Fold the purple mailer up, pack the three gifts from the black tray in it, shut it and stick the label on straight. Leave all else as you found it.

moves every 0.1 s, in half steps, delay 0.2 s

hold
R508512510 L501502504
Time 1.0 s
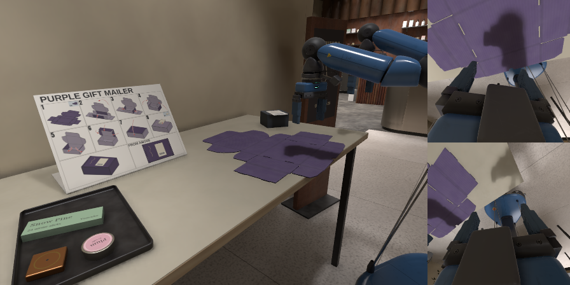C518 R657535516500600500593500536094e718501470 L583551461500600500593500536094e643509412

R518534525500498500500 L506504509
R525548535500496500500 L507504512
R526550539500496500500 L507504512
R520536529 L506504509
hold
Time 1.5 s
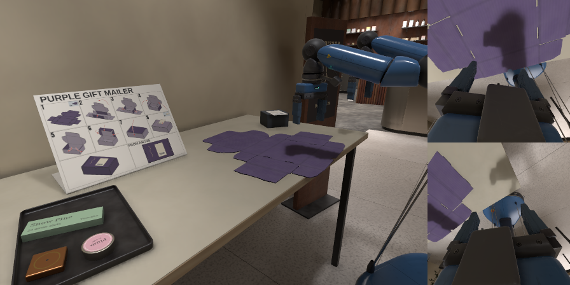C518 R661543522500600500593500537094e720502471 L584552463500600500593500536094e643509412

L500500500
R499498498
hold
B501504504
B504513513
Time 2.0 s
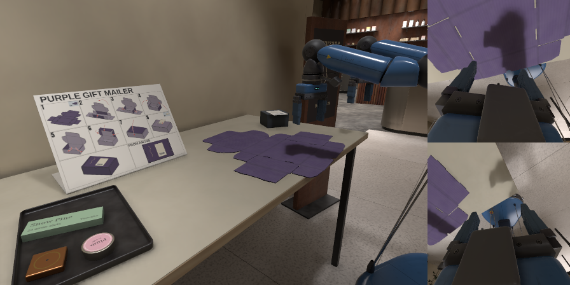C518 R663546524500600500593500538094e721502472 L584552464500600500593500536094e643509412

B508525525
B511537537
B512548546
B514555553
B515559558
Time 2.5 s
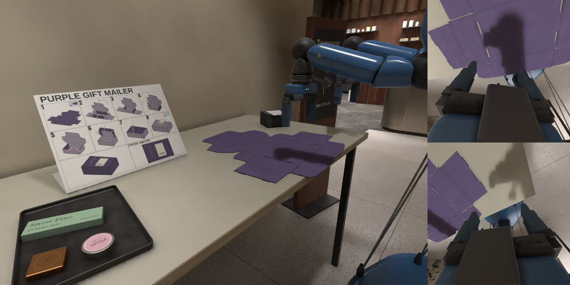C518 R641546520499600500589501546094e706502472 L568552452499600500590501544094e633509407

B515559559
B514558557
B513553553
B512545545
B510535535
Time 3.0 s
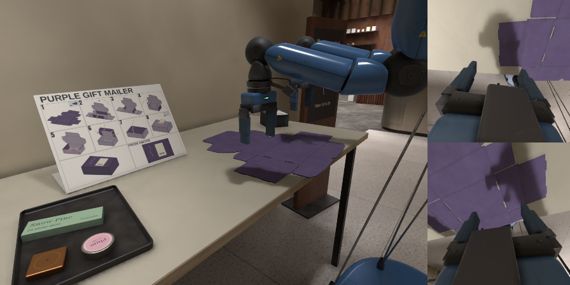C518 R585547497500600500577500564094e661502465 L528552416500600500578500562094e603509386

B507523524
B503511512
hold
hold
hold
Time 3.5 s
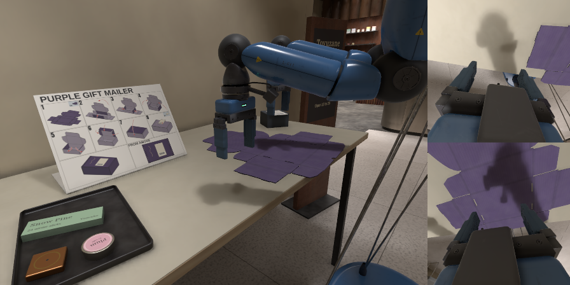C518 R562547483501600500570499571094e637502458 L514553396501600500572499570094e589509373

hold
L495504498
hold
hold
hold
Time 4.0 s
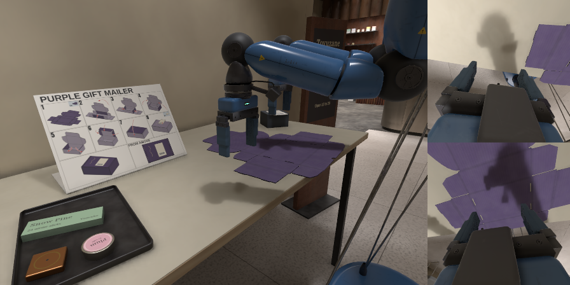C518 R563546484500600500570500571094e638502458 L515553397500600500572500569094e590509373

hold
R506522521500498500460 L504516543500498500460
R508546542500496500460 L507536588500496500460
R508554553500496500460 L509544604500496500460
R508552553 L509542604500494500460
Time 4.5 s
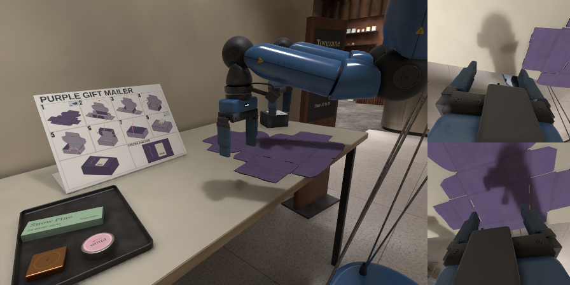C518 R564550487500600500569500572094e638502458 L516555404500600500571500570094e589508373

R510552552500498500460 L509540604500494500460
R512550551501496502460 L511540603503494501460
R511550549501496502460 L511540603503496501460
R511552549500496500460 L511540603502496499465
R509552550502496499469 L509540604502494499500
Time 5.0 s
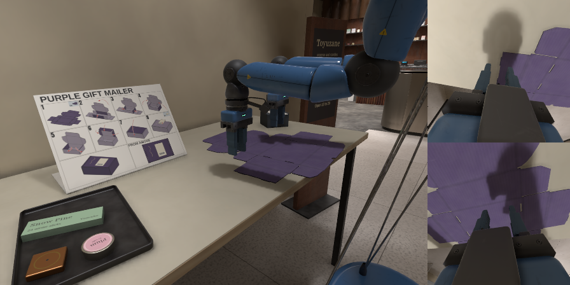C518 R566565501500600499567500574038e637501464 L518567432500600499568501574028e581507381

R510548548502496499500 L508538598
R505528530501498502500 L505522561501498502500
hold
L500498500
hold
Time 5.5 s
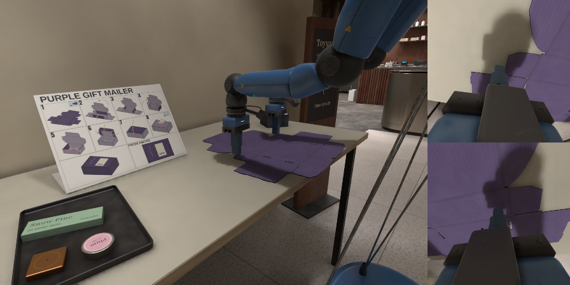C518 R568576512500600499565501576000e633497470 L519576454500600499565501576000e572503395

R501498497 L499498498502500499500
hold
hold
R498500501 L501500502
hold
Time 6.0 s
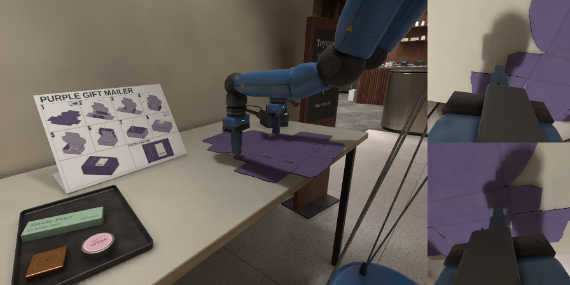C518 R568576512500600500565500576000e634498470 L519575454500600500565500576000e572503395

hold
hold
R499522498 L500522500
R499544498 L501542502
R500540500 L501540502
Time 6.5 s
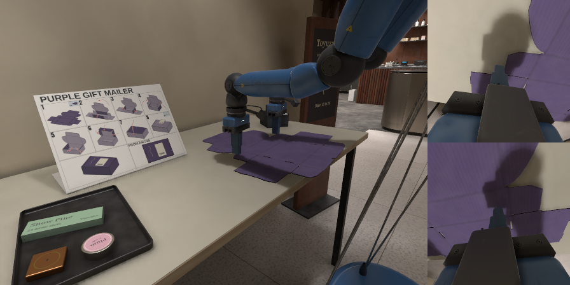C518 R568576512500600500565500576000e634498470 L519576454500600500565500576000e572503395

R500526500 L501526504500498500500
R500512500 L505512507
L508504510
L508504510
R502510499499500498500 L506502509
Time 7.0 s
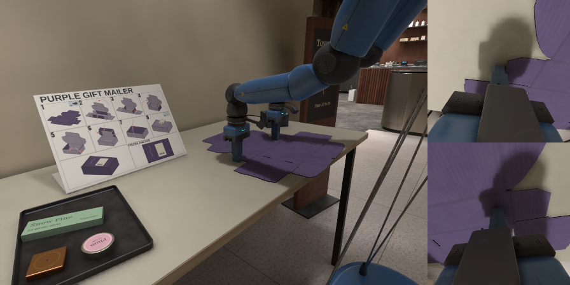C518 R568583512500600500565500576000e631496472 L520583455500600500564500576000e570502397

L503496507508502493500
L502488506516502485500
L504478505522500480500
L506472509525500477500
L512466515526500475500
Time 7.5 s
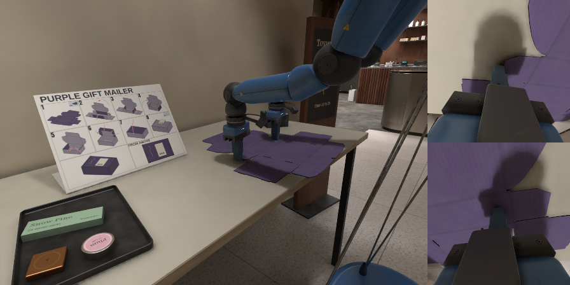C518 R568583512500600500565500576000e630495472 L521582456507600507565490576000e570502396

L520460524527500476500
R501510497 L537466544518500484500
L555476562505500496500
L565486573491500506500
L568494574484500513500
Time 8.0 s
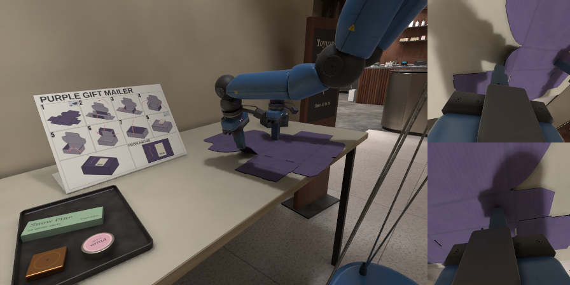C518 R568583512500600501565499576000e630495472 L526572462523594527561465571000e569503392

L565530571478500520500
R505506502 L547544559475500523500
R517496517 L529546536476500522500
R534482536 L514542518479500519500
R553478559 L507534506487500511500
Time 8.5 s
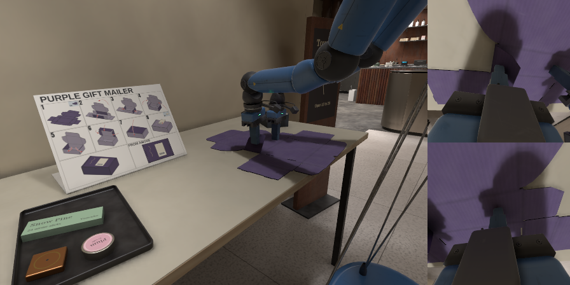C518 R568583512500600500565500576000e631496472 L541576479507599508564489576000e574500405

R568486574 L504524500
R575496580 L502512499
R568504579 L501510497500500500500
R539520549
R511528517
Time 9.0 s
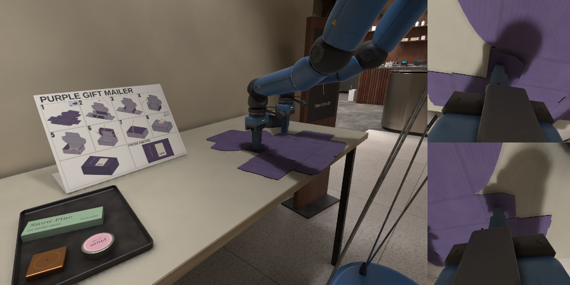C518 R585579531500600500565500576000e638497477 L542582481500600500565500576000e573496413

R494520496
R489510489 L501510497
R489510487
R491508488498500501500
R492502490492500507500
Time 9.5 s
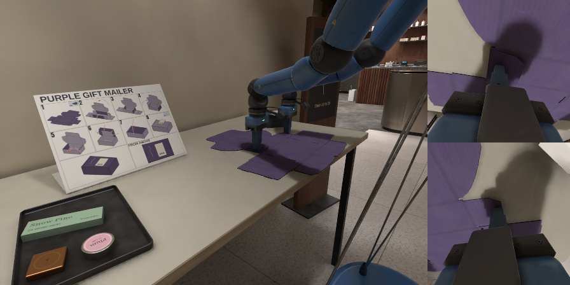C518 R587583534500600501565499576000e638496480 L542582481499600500565500576000e573496413

R492494490484500513500
R493484494478500520500
R494472496473500524500
R489464489471500524500
R479460480475500523500
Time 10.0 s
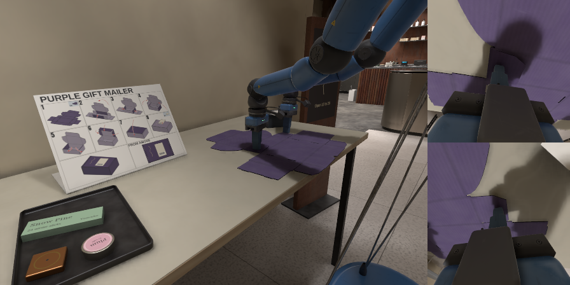C518 R586580532490599488564516575000e640496481 L542582481500600500565500576000e574497413

R464468463484500513500
R450476444
R440480435508500493500
R440488435518500484500
R447516441522500480500
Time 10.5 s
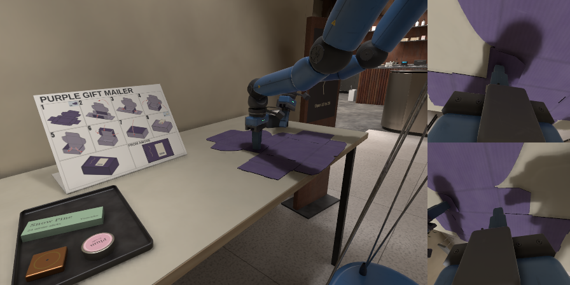C518 R577571522478594474561534572000e641497481 L542582481500600500565500576000e573497413

R454542449525500477500
R470550467525500477500
R481544484522500480500
R491534495513500489500
R497524499
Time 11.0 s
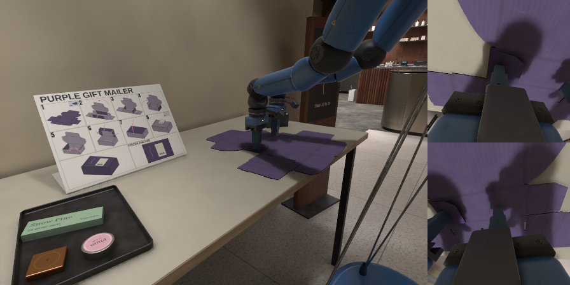C518 R566579509497600496565505576000e633497471 L542582481500600500565500576000e573497413

R500514500
hold
hold
R509470512500500500500 L493478488
R520440524 L482446475
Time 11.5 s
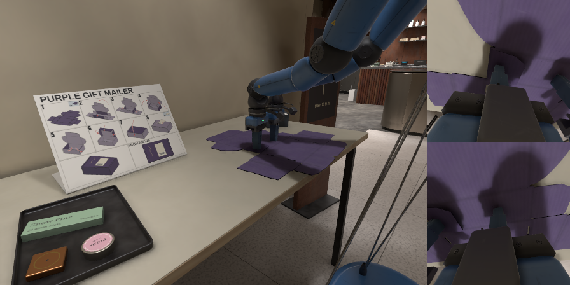C518 R565583508500600500565500576000e629495471 L542582481500600500565500576000e573497413

R534436536 L466436462
R545448543 L460448447
R557468536 L465468434
R566486519 L480486426
R568500482 L512502420
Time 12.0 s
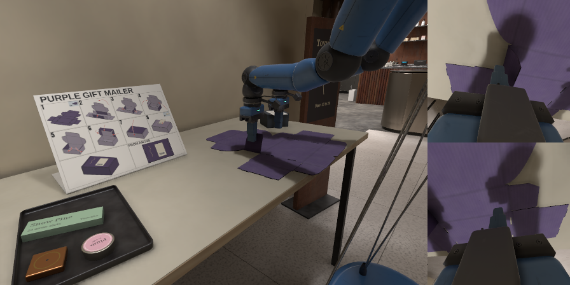C518 R573570517500600500565500576000e636499470 L534570471500600500565500576000e574501404

R569506447 L540508416
R567510424 L551510411
R559510416 L553510410
R553512417 L552512413
R549516416 L551514416
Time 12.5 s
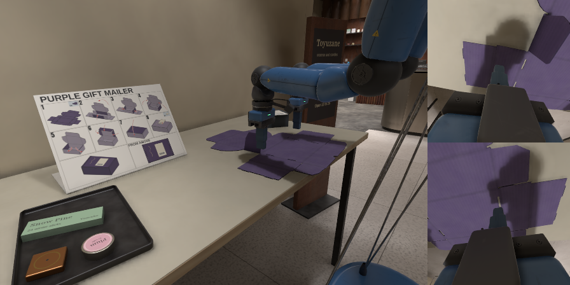C518 R592570506500600500565500576000e653506460 L542571449500600500565500576000e584507384

R549516416 L551514416
R549516416 L551512416
R551514416 L551512416
R546512422 L548512421
R528508450 L530506452
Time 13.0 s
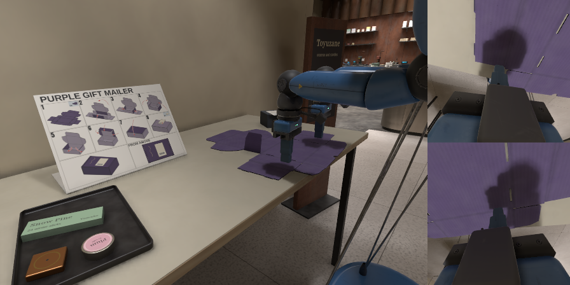C518 R606574484500600500565500576000e673509445 L556574426500600500565500576000e599508362

R509504484 L510502483
hold
hold
hold
hold
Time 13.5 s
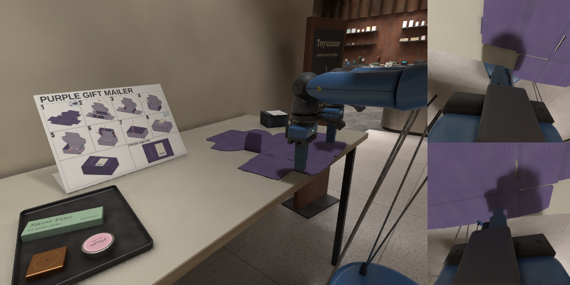C518 R611575475500600500565500576000e683508441 L562575417500600500565500576000e607505351

R503498497
hold
hold
hold
R488502541 L497498546
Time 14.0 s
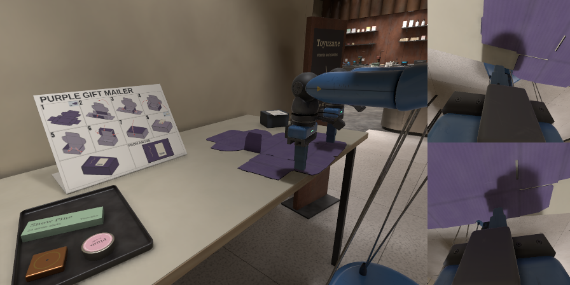C518 R611575475500600500565500576000e683508441 L562575417500600500565500576000e606505351

R477504582 L495496592
R471506602 L496494611
R471506602 L496494611
R472504599 L496494609
R472504599 L496494609
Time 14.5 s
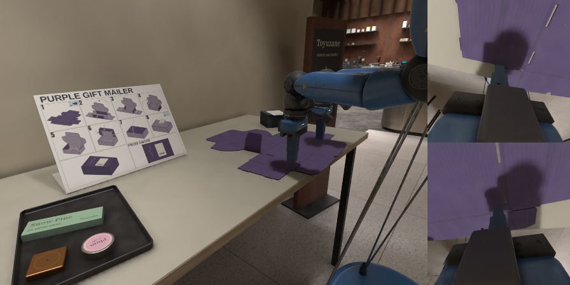C518 R606576492500600499565500576000e673509445 L561575435500600500565500576000e598508362

R474502596 L495494607
R474502596 L492496604
R472504597 L472506597
R472504599 L449518589500502500500
R474506596 L432526578
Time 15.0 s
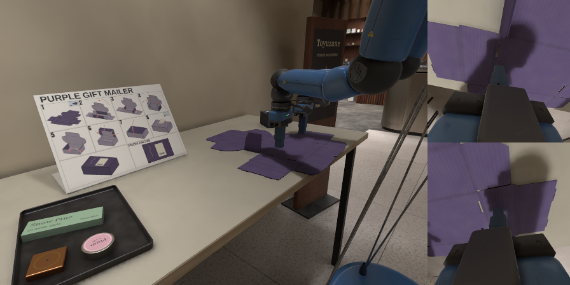C518 R598578519500600499565500576000e655506461 L558574465500600500565500576000e587507388

R476510587 L430530568
R484520553 L452534542
R495528519 L481536516
R500520500 L494524502
hold
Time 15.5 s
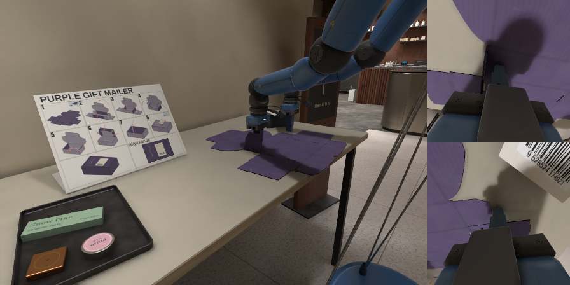C518 R592582539501600499565500576000e641496481 L543583482500600499565501576000e574497413

hold
hold
hold
hold
R494504496500502500500
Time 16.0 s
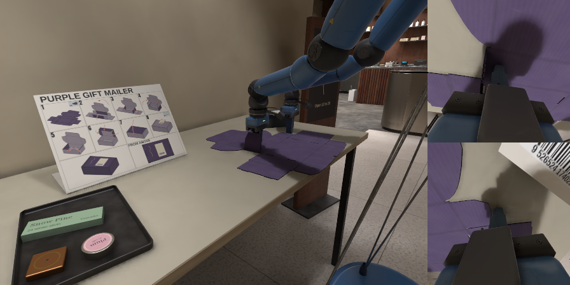C518 R592583539500600500565500576000e640495483 L543583483500600500565500576000e573495415

R489504494
R489504494
R491502495498500501500
R492496497492500507500
R496490500484500515500
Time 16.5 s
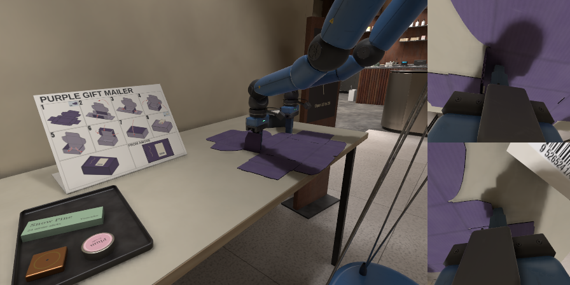C518 R591583538500600500566500576000e639495482 L543583483500600500565500576000e573495415

R495480498478500520500
R491472495475500523500
R485466489473500524500
R477462479475500523500
R460466460482500516500
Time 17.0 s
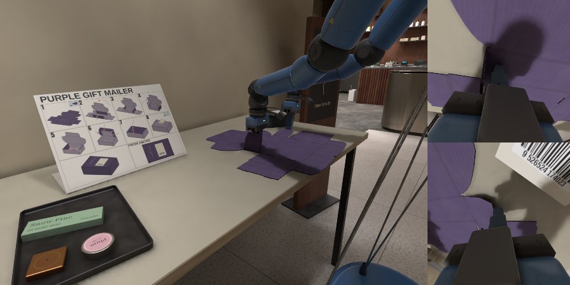C518 R590578537485597483564523573000e642495486 L543583483500600499565501576000e573495415

R444476440493500505500
R436484431508500493500
R437490432518500484500
R444516440522500480500
R453540452524500478500
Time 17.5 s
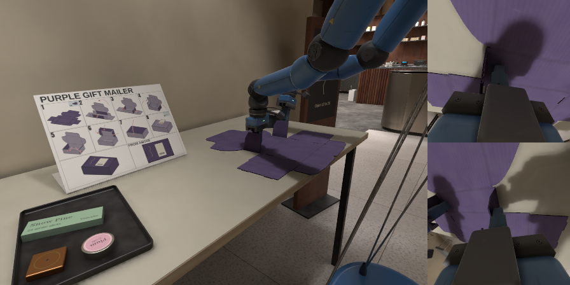C518 R578571523480595478562530572000e642497480 L542583483500600500565500576000e573495415

R470550467523500476500
R481544484522500480500
R491534495515500488500
R497526499
R499518503
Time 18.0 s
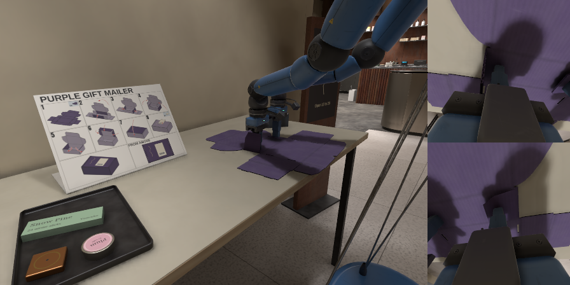C518 R569581513499600499566501576000e633497472 L542583483500600500565500576000e573495415

hold
hold
R510484513
R518452525 L500514496499500498500
R531442540
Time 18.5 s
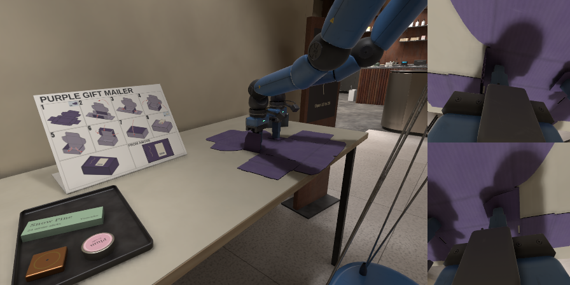C518 R569581513500600500566500576000e631496472 L542583483499600500565500576000e573495415

R544452547 L502510495
R556470538 L510490487
R564486520 L522468474
R568496482 L541460458
R570502444 L559468438
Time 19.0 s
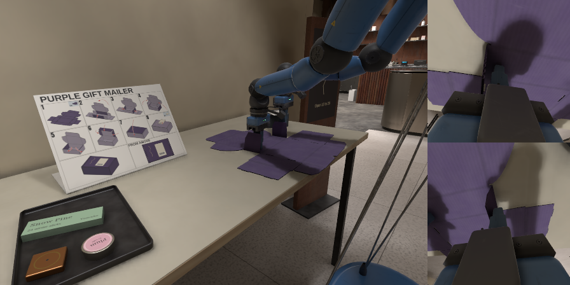C518 R580569523500600500566500575000e640500472 L544581481500600500565500576000e574497413

R566508422 L561476425
R559510416 L551482417
R553514417 L536494411
R549516416 L521504406
R547516417 L515506402
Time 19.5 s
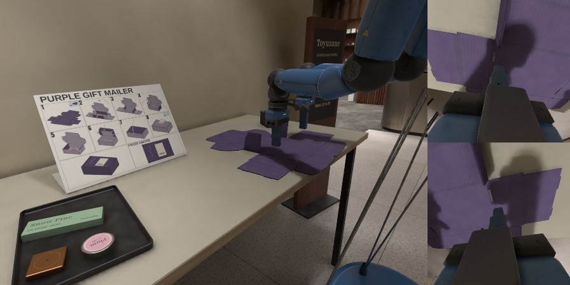C518 R598571507500600500566500576000e657507457 L558574463500600500565500576000e585506392

R548516414 L515504402
R550514414 L515504402
R546512422 L513504402
R528508452 L514504404
R509504484 L512504411
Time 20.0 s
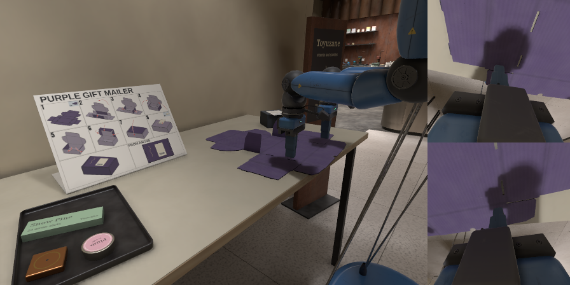C518 R612575484500600500566500576000e677508442 L562575437500600500565500576000e595508367

L507504448
R499502503 L502502484
hold
hold
L500500500
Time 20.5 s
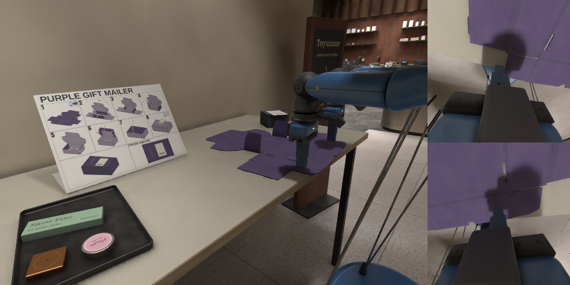C518 R614576480500600500566500575000e683507439 L565575422500600500565500576000e603506353

hold
R499512498 L502512499
R499534496501498502500 L504534500
R499542496 L504542500
R501534497 L503534501
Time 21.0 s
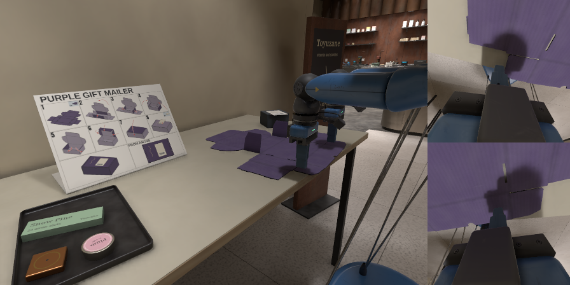C518 R614578480500600500565500576000e682507439 L565577422500600500565500576000e603506353

R500520500 L503520503
L507508508
L509506512
L509504512
R500512500 L506500510505500496500
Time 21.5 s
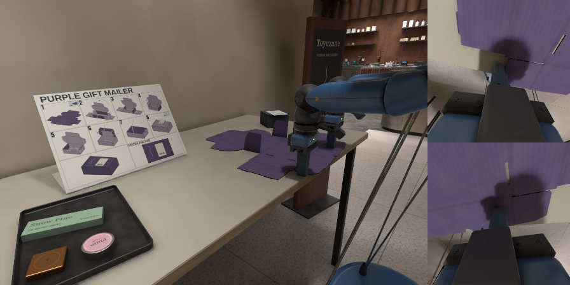C518 R614583479500600501565500576000e682507440 L566583423500600500565501576000e602506354

L503494507511500489500
L502484506519500482500
L505474507524500478500
L509466512527500476500
L514460520529500476500
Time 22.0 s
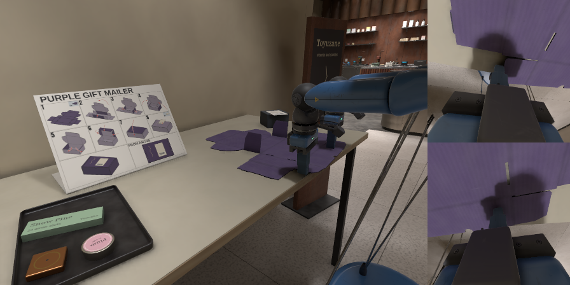C518 R614583479500600500565500576000e682508440 L567581424509599510565487575000e604506353

L528462534522500480500
L545470555
L560480571498500501500
L566490575488500509500
L558500570481500516500
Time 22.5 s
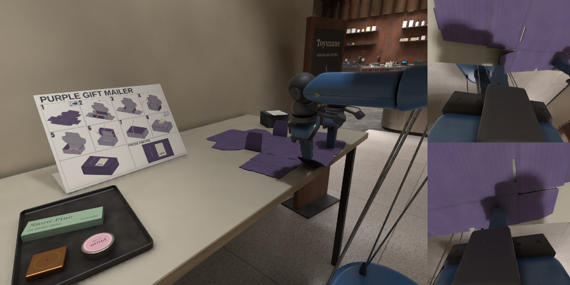C518 R614583479500600501565500576000e682508440 L574572432522594526561466571000e607505353

L551526559476500520500
L539542545475500523500
L524546527476500522500
R505504502 L510538513482500516500
R507490506 L502528506
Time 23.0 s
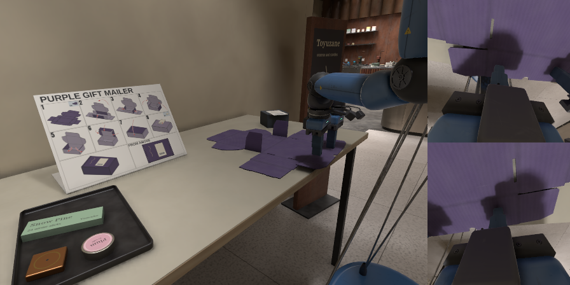C518 R614583479499600500565500576000e682508440 L587578448505600506565492576000e594508364

R519478521 L501518502498500501500
R539476545 L502508499
R557484562
R562492570
R562500570
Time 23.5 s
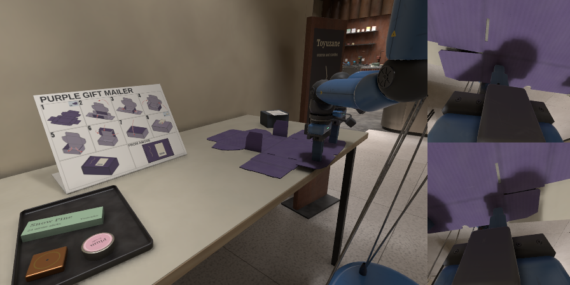C518 R620579486499600500565501576000e682507438 L588583449500600500565500576000e593509371

R562508570
R547508553
R522504524
R505500507
hold
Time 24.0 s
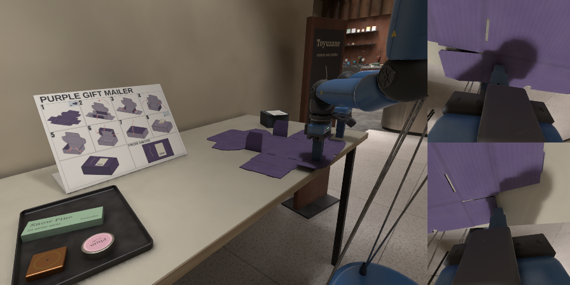C518 R634580502499600499565501576000e677508436 L588583449500600500565500576000e593509371

hold
hold
hold
R499500503
hold
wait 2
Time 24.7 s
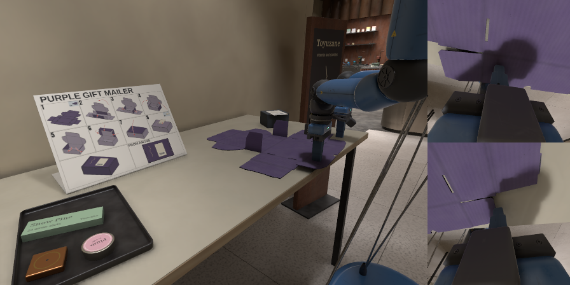C518 R634580503499600500565500576000e677508436 L588583449500600500565500576000e593509371

R505508513500498500500 L502510499
R510514524 L502514499
R507518517
R498520501 L502516499
R491514493
R490506491
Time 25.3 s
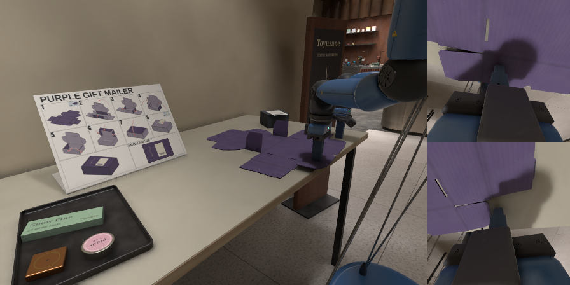C518 R636582506499600500564500577000e675508438 L588583449500600500565500576000e593508371

R490504491
R493502492496500501500
R496496495491500506500
R497490497484500513500
R496480495478500520500
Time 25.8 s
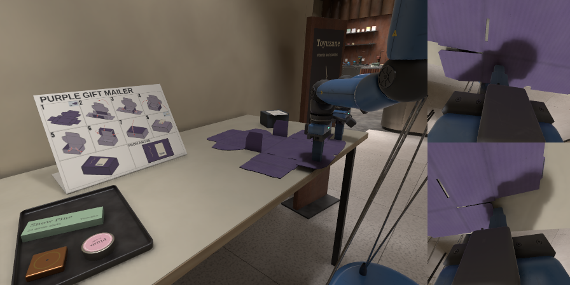C518 R634583504499600500564500577000e675508438 L588583449499600500565501576000e593509371

R493472494473500524500
R489464487471500524500
R480460478475500523500
R464466458484498515500
R446476440493498505500
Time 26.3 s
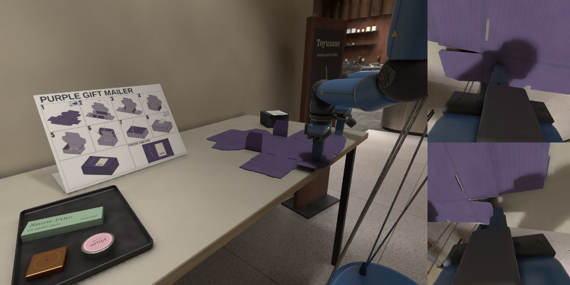C518 R633577503482596480562527574000e672508442 L588583449499600500565501576000e593509371

R438482430506500493500
R441488433516500485500
R446514440522500480500
R455540451524500480500
R470548467524500480500
